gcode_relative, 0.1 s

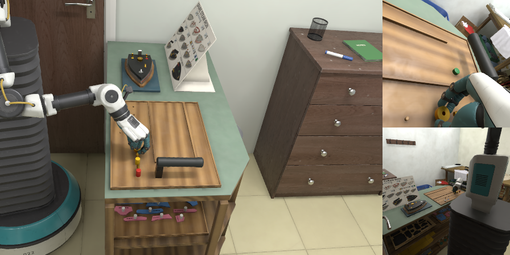R 426 -482 31, 0 0 -100, 73 -69 0, 17, tips 15 31 125, 24 63 126, 6 62 125, -10 43 56, -22 42 51. Base. Camera 97 -1500 979, 37 70 -61, 92 -36 13

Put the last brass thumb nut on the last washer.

G91 G1 X-0.5 Y-0.7 Z10.3 A0.0 B0.0 C0.0 S1.5
M100 (base) 0.0 0.1 0.0
